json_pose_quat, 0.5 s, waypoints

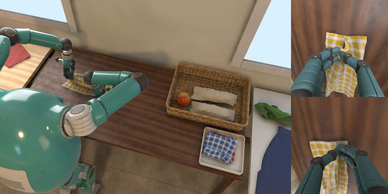R 430 -127 808, 30 -8 -95, -95 2 -30, 0, tips 0 -6 146, 12 4 147, -12 3 148. L 489 119 817, -21 0 -98, 98 0 -21, 0, tips 0 7 146, 12 -7 146, -12 -5 147. Base. Camera -381 -610 2050, 56 15 -81, 28 -96 2
{"right": {"position": [0.430, -0.127, 0.808], "rotation": [0.081, -0.688, 0.708, -0.136], "gripper": 0.000, "thumb": [0.000, -0.006, 0.146], "index": [0.012, 0.004, 0.147], "middle": [-0.012, 0.003, 0.148]}, "left": {"position": [0.489, 0.119, 0.817], "rotation": [0.074, -0.704, -0.702, 0.074], "gripper": 0.000, "thumb": [0.000, 0.007, 0.146], "index": [0.012, -0.007, 0.146], "middle": [-0.012, -0.005, 0.147]}, "base": [0.000, 0.000, 0.000]}

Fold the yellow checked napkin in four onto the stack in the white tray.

{"right": {"position": [0.439, -0.127, 0.820], "rotation": [0.081, -0.688, 0.708, -0.135], "thumb": [0.000, 0.004, 0.142], "index": [0.012, -0.003, 0.144], "middle": [-0.012, -0.006, 0.144]}, "left": {"position": [0.495, 0.120, 0.823], "rotation": [0.060, -0.706, -0.704, 0.059], "thumb": [0.000, 0.000, 0.143], "index": [0.012, -0.002, 0.144], "middle": [-0.012, 0.001, 0.144]}}
